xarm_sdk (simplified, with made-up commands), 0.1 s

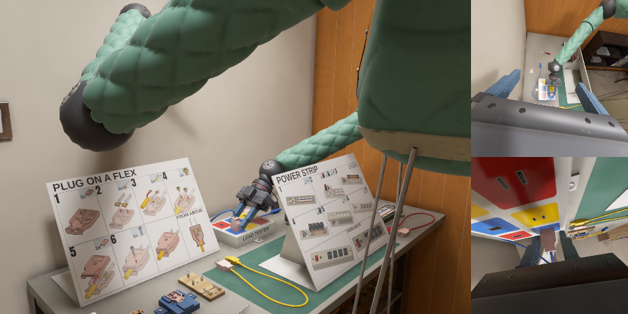R 597 -373 64, 23 73 -64, -95 31 0, 38. L 730 -334 528, -39 -68 -62, -88 48 2, 110. Base. Camera 74 627 517, 46 -86 -21, -88 -47 0
right.set_servo_cartesian([597.3, -373.1, 63.8, -179.9, 50.0, -107.7])
right.set_gripper_position(296)
left.set_servo_cartesian([730.1, -334.2, 527.9, 178.0, -51.5, -117.1])
left.set_gripper_position(850)
base.move(0.0, 0.0, 0.0)

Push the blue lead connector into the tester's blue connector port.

right.set_servo_cartesian([596.6, -377.8, 72.8, -179.9, 50.0, -107.7])
left.set_servo_cartesian([730.3, -334.3, 527.7, 178.0, -51.5, -117.1])
